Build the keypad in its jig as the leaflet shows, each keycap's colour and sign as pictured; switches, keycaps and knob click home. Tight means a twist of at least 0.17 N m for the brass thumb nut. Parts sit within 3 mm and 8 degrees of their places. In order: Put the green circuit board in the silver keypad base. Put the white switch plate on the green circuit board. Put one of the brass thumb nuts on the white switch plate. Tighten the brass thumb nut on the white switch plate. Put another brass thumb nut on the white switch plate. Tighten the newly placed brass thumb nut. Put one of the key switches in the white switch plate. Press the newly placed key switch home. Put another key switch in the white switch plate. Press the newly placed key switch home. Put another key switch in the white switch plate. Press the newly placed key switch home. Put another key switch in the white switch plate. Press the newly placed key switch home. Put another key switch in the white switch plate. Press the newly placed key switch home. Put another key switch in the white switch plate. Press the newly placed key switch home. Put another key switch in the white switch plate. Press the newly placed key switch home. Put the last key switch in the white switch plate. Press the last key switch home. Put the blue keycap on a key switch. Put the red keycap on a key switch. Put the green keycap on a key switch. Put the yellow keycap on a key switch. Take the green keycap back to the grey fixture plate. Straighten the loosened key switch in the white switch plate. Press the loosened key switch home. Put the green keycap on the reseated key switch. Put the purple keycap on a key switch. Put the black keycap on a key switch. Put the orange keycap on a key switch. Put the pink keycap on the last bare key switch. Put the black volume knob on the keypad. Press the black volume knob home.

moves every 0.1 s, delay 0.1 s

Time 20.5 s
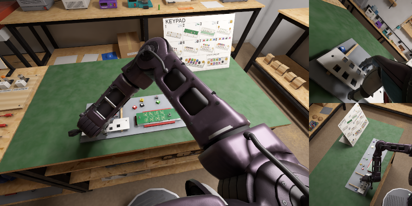C552 R447632324500600500483500599067t513500604i520579606m505579606r492534555l482533550e502550322 E476552

Rt500506501i500496500m500495500
Rt500506501
Rt500505500i500496500
Ri500496500m500495500
Rt500502500i500496500m500495500
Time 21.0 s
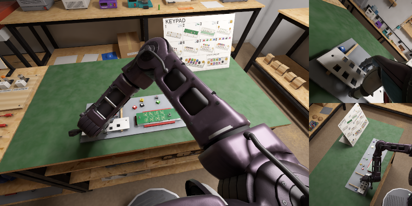C552 R447632324500600500483500599058t513504605i520575606m505574606r492534555l482533550e503550322 E476552

Rt500498500i500496500m500500499
Ri500496500
Ri500501500m500500499
Rt500506500i500499500m500496500
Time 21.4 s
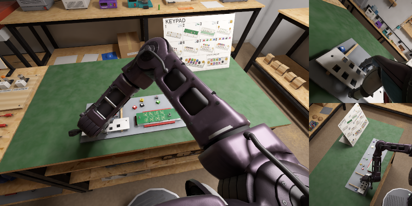C552 R447632324500600500483500599057t513503605i520571606m505573605r492534555l482533550e503550322 E476552

Rt500511500i500497500m500494500r500500498l500500498
Rt500514500i500494500m500493500
Rt500512500r500500497
R500499499t500512500i499493500m500493499l501500498
R500497499r500500498
R501493499r500500498l501500498
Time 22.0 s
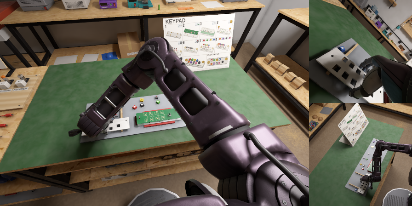C552 R447632324500600500483500599054t513505605i520571606m505571605r492534552l483533547e503550322 E476552

R503488499i500494499r500500498l500500498e503489501
R508486500e508487503
R514486502t501513499r500500498l500500498e514486505
R523489504e521487507
